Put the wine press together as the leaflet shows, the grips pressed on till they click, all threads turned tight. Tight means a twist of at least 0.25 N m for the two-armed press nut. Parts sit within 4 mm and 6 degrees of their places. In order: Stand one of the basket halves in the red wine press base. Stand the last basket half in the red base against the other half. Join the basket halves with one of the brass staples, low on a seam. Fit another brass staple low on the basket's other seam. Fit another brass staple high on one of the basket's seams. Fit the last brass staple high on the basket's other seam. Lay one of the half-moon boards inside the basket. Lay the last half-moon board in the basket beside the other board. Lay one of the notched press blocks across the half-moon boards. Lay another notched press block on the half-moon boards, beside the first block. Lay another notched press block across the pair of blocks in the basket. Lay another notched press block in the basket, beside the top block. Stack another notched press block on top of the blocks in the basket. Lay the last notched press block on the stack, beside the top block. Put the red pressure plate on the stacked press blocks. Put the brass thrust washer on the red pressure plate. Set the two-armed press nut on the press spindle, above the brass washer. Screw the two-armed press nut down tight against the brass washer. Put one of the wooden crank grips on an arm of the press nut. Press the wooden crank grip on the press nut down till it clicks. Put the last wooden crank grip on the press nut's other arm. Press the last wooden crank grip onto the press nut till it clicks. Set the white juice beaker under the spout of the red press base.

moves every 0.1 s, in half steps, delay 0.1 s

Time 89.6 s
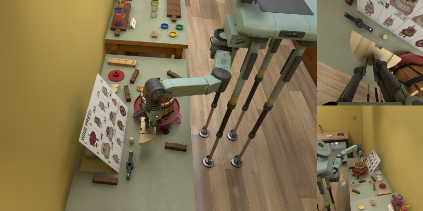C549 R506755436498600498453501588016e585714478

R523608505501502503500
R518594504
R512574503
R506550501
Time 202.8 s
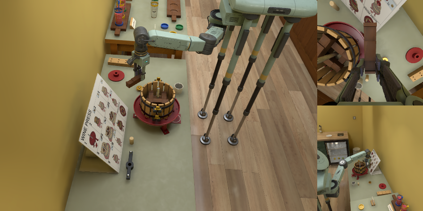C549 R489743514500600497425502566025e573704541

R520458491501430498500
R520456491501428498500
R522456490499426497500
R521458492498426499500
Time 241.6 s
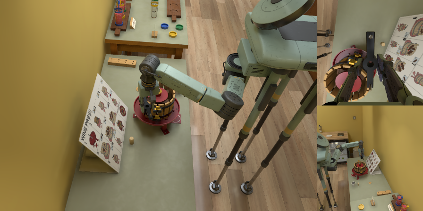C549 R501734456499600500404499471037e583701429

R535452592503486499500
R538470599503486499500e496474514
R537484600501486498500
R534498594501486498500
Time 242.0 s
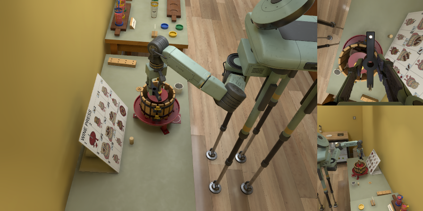C549 R509726476499600500408499461037e584693432

R527508573502490501500
R516520543502494501500
R505528515
R499526502
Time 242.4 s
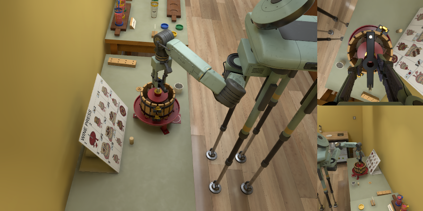C549 R514729489499600499411499455037e583689434

R500518500
R500506500
hold
hold
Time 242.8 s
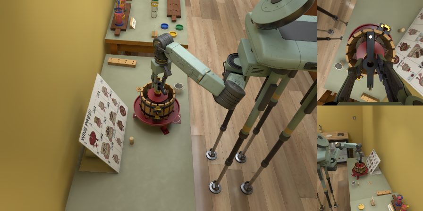C549 R514733489499600500411499455037e583691433

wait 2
R497500501
R497502501499500497500
R499504502
R500504500
R500506500
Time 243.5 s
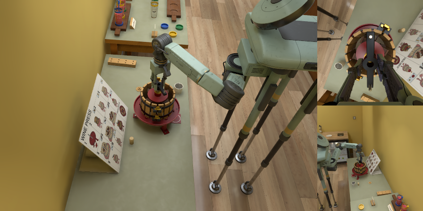C549 R513733489501600500411500455037e582691434

R500510500
R500508500
R498506499
hold
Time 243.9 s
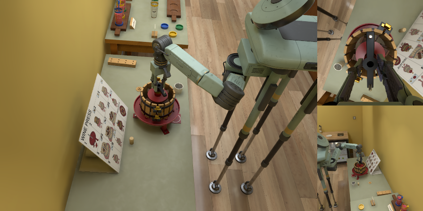C549 R513735489500600500411500455037e582692433

hold
R498504499500516500500e494518494
R498504499500536500500
R498504499500558500500
R498504499500574500500
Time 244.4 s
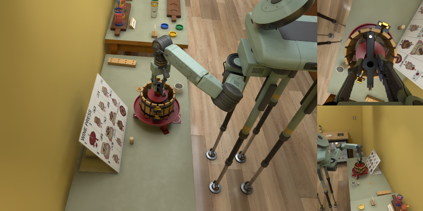C549 R513735489500600500406500467037e581694433

R498504499500588500500
R497502498500600500500e490522494
R497502498500606500500e493516496
R497502498500602500500e501502498
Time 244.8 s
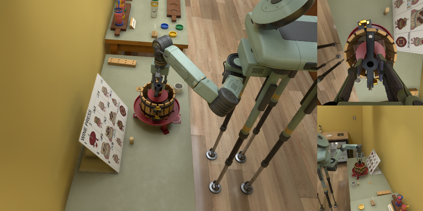C549 R514735489500600499404500529037e578700431

R497502498500606500500e500500500
R497502498500602500500e504494500
R497502498500594500500
R496502500500584500500e502496501
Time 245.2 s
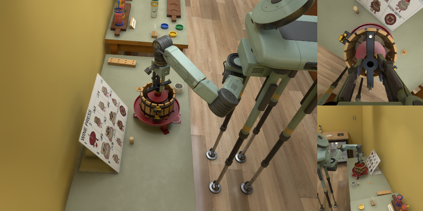C549 R513736489500600500451500587037e578700431

R496500500500566500500e503490502
R496502500500548500512
R496502500500524500500
hold
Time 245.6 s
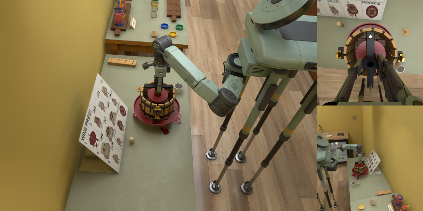C549 R513736489500600500498500600037e578700431

hold
R503498499
R501486498
R501472503500500500460
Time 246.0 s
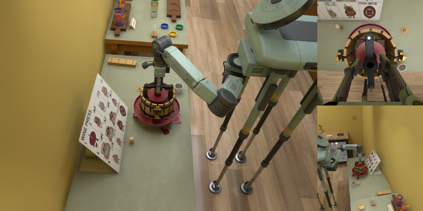C549 R513736489500600500502500600049e577701431

R499472521500502500460
R497480538500500500460
R494490551500500500460
R495498553500500500464
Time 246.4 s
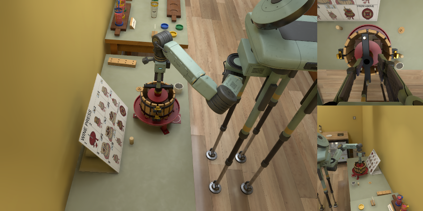C549 R513731493500600500502500600036e575697434

R498512541
R500522523
R499524509
R499520502
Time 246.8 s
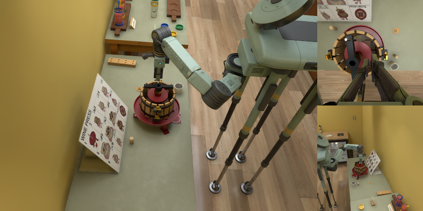C549 R512732501500600499502501600001e570696437

R500510500
hold
hold
R514500500
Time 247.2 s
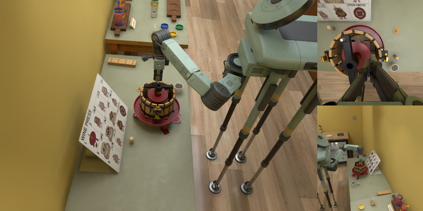C549 R512735502500600500502500600000e570697437

R530500497
R544500485
R552500473
R550500449
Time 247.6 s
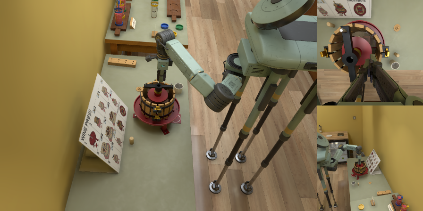C549 R518735501500600500502500600000e575697434

R542500425
R514500412e572502474
R482502411e551494487
R448500425e506498499
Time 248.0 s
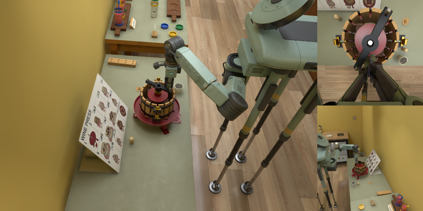C549 R526735486499600500502500600000e589700427

R423502450
R411502485
R411502518
R424500554
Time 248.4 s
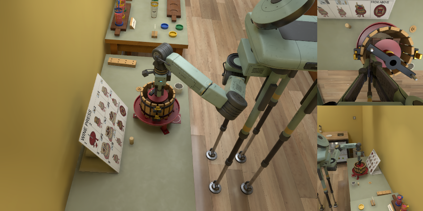C549 R511735475501600501502499600000e584700429

R449502579
R482500590
R514500591
R550500578
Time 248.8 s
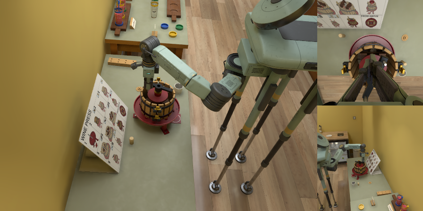C549 R500736489501600500502500600000e570697437

R576500556
R590500518
R589500482
R574502449
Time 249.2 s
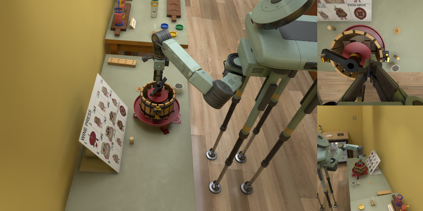C549 R514736501499600499502501600000e574694436

R554502425
R520502411
R486502409e534534476
R451502423
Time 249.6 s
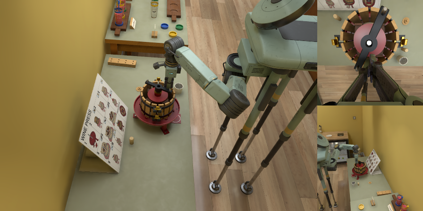C549 R526736487499600500502500600000e590699427

R426502445
R411500480
R409502514
R420502549
